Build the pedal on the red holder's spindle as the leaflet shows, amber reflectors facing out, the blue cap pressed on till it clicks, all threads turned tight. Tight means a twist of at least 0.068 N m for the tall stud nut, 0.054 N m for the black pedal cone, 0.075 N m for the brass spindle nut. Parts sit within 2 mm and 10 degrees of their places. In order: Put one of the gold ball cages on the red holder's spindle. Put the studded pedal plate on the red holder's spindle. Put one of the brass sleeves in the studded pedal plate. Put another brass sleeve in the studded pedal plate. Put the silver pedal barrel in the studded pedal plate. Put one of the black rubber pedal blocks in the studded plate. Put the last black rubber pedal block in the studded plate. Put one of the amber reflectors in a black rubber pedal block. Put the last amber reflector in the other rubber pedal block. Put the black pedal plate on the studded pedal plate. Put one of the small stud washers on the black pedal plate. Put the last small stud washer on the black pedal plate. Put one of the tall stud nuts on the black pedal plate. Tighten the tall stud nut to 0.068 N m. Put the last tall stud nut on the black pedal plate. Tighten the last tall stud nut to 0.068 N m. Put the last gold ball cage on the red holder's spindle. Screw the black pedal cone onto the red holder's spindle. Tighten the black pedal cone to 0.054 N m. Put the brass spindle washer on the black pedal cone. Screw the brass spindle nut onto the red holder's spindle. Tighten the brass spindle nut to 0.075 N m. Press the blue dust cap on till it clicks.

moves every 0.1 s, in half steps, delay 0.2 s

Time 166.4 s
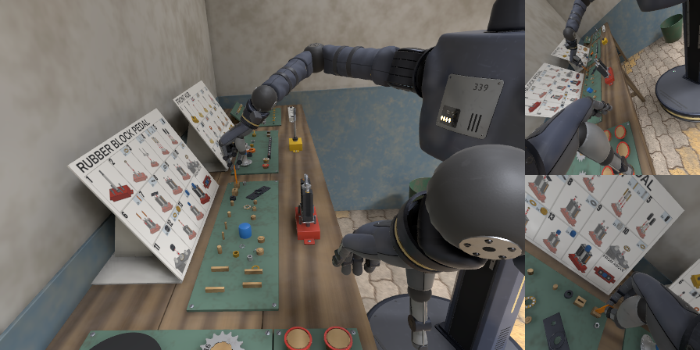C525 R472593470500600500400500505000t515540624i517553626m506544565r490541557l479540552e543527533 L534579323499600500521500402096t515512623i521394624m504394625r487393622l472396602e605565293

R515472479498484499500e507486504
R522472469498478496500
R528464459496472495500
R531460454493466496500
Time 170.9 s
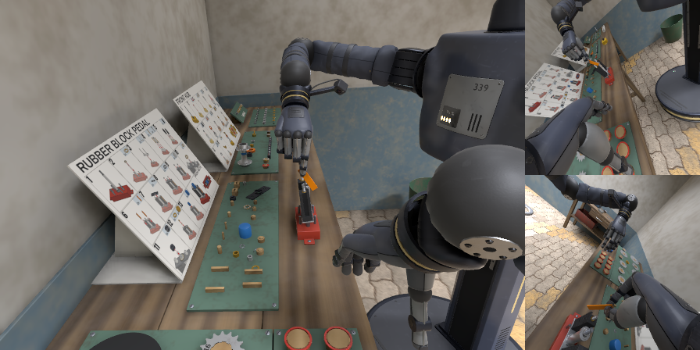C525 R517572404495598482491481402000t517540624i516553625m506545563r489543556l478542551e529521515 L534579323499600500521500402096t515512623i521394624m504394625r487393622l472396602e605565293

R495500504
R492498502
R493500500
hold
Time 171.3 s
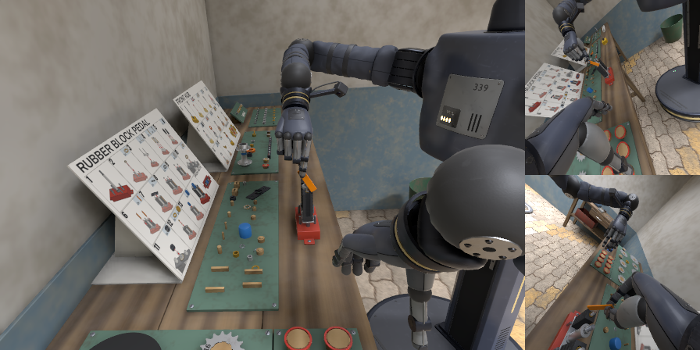C525 R516572405495598482491481402000t516540624i516553625m506545563r489543556l478542551e529522516 L534579323499600500521500402096t515512623i521394624m504394625r487393622l472396602e605565293

R503502499
R507504500501500506500
R513506499501498517500e501488498
R515504498501494524500e502488501
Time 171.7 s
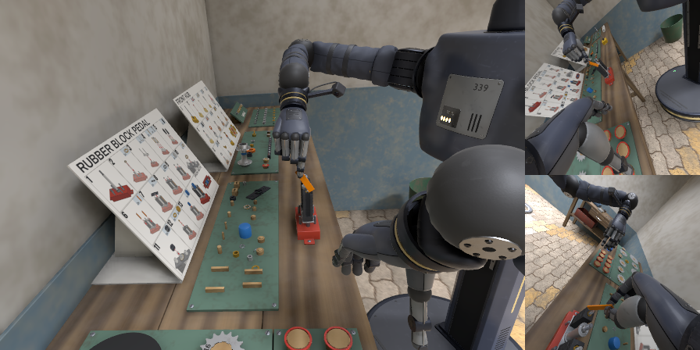C525 R515572405495598482491481402000t516540624i516553625m506545563r489543556l478542551e529522516 L534579322499600500521500402096t515512623i521394624m504394625r487393622l472396602e605565293

R513504499501496517500e501492498
hold
hold
hold
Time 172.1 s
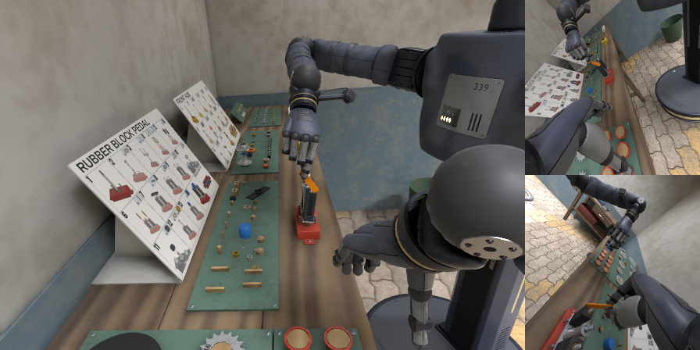C525 R517573405482597482496481402000t516540624i516553625m506545563r489543556l478542551e529520516 L534579322499600500521500402096t515512623i521394624m504394625r487393622l472396602e605565293

hold
hold
R500494500
R500486500
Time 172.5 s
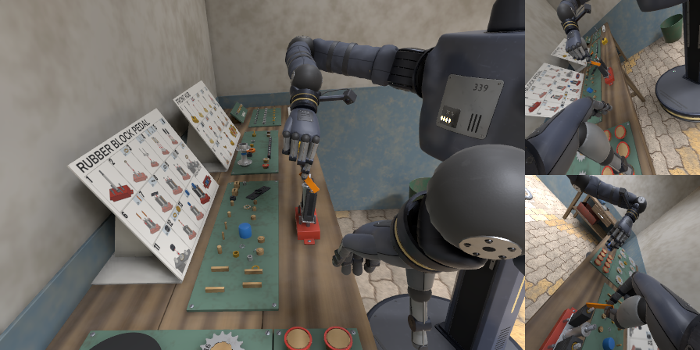C525 R517573405482597482496481402000t516540624i516553625m506545563r489543556l478542551e529520516 L534579322499600500521500402096t515512623i521394624m504394625r487393622l472396602e605565293

R500482500
R500482500
R498488499501500494500
R497496498504500486500
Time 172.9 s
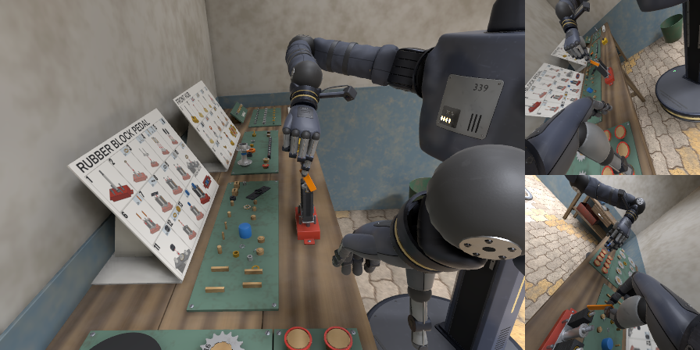C525 R518571405482597482496481402000t516540624i516553625m506545563r489543556l478542551e530519516 L534579322499600500521500402096t515512623i521394624m504394625r487393622l472396602e605565293

R492500497507502478500
R492502497510502473500
R493500496510502469500
R493500496510504469500
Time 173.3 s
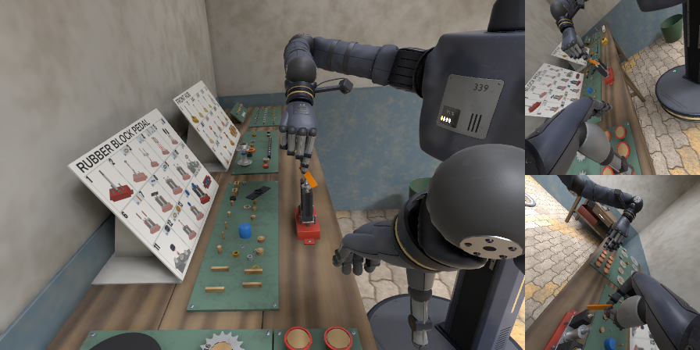C525 R517570404492599485494485401000t516540624i516553625m506545563r489543556l478542551e529518514 L534579323499600500521500402096t515512623i521394624m504394625r487393622l472396602e605565293

R493502496510504469500e485504474
R493500496508502472500e488502478
R495500497506502480500
R498502499503500488500
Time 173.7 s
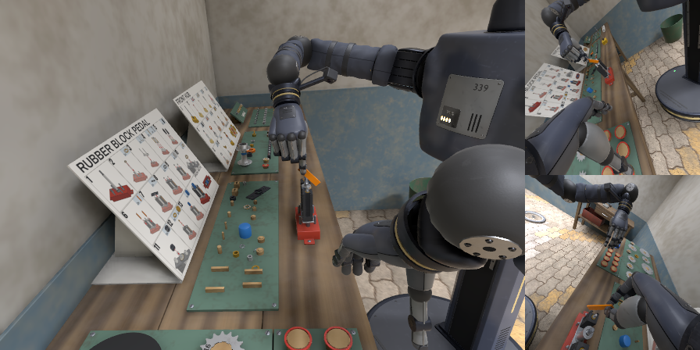C525 R516570404515599493489494401000t516540624i516553625m506545563r489543556l478542551e525519509 L534579323499600500521500402096t515512623i521394624m504394625r487393622l472396602e605565293

R500500500501500494500t499509497
hold
hold
hold
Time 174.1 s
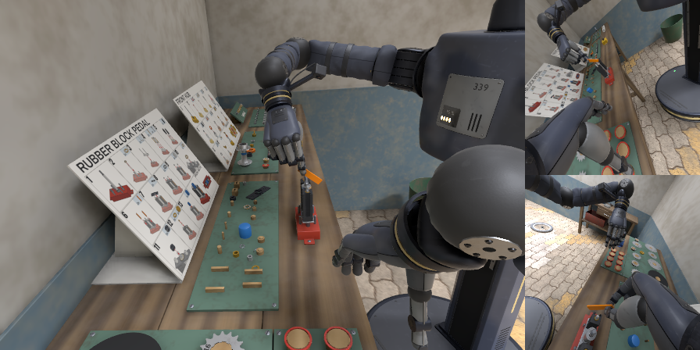C525 R516570403526597496488499401000t515540624i516553625m506545563r489543556l478542551e524520507 L534579323499600500521500402096t515512623i521394624m504394625r487393622l472396602e605565293

hold
hold
hold
R502502501496500514500
R505502503492500528500
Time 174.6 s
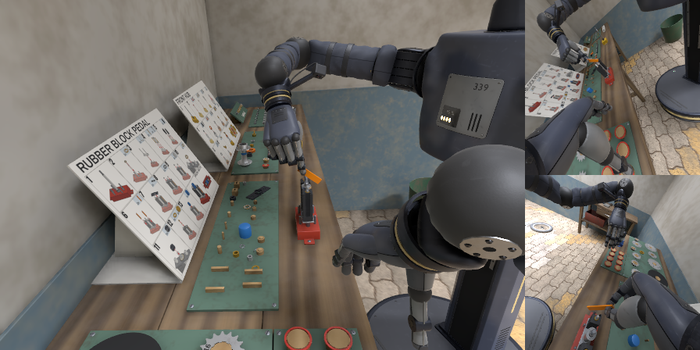C525 R516570403526597496488499401000t515540624i516553625m506545563r489543556l478542551e524520507 L534579322499600500521500402096t515512623i521394624m504394625r487393622l472396602e605565293

R507500504489500533500
R507500504488500535500
R507502504488500535500e517486525
R508504503489500533500
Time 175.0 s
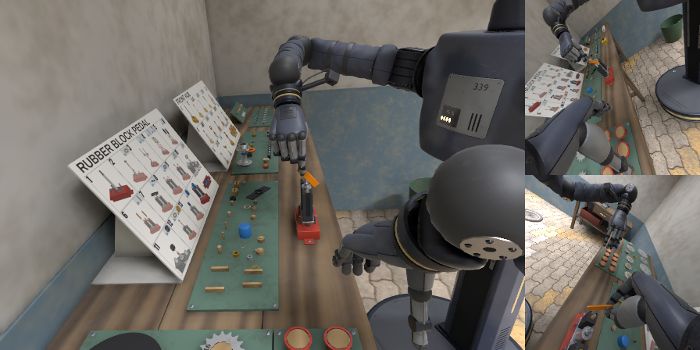C525 R516570404503599488489489401000t515540624i516553625m506545563r489543556l478542551e527519512 L534579323499600500521500402096t515512623i521394624m504394625r487393622l472396602e605565293

R506504501489500533500
R505504503488500530500
R503504502493500519500
R502506501
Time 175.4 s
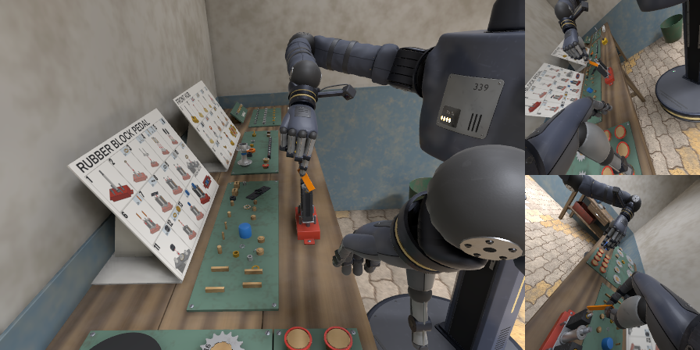C525 R517571404481596481493479402000t515540624i516553625m506545563r489543556l478542551e529517515 L534579322499600500521500402096t515512623i521394624m504394625r487393622l472396602e605565293

R499506502
R498504503
R495500504
R493500503
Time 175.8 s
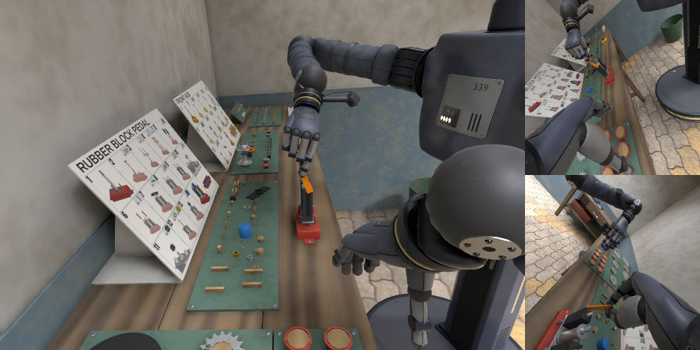C525 R517572404476595479494477403000t515540624i516553625m506545563r489543556l478542551e530519517 L534579322499600500521500402096t515512623i521394624m504394625r487393622l472396602e605565293

R494500501
R497502501
R500502500499500502500
R506504499499498506500
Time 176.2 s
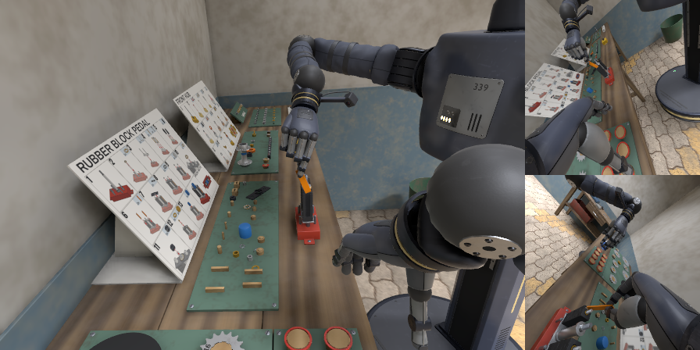C525 R515572405476595479494477403000t515540624i516553625m506545563r489543556l478542551e530519517 L534579323499600500521500402096t515512623i521394624m504394625r487393622l472396602e605565293

R513506499501496517500
R517506499501496524500
R513504499501496517500
hold
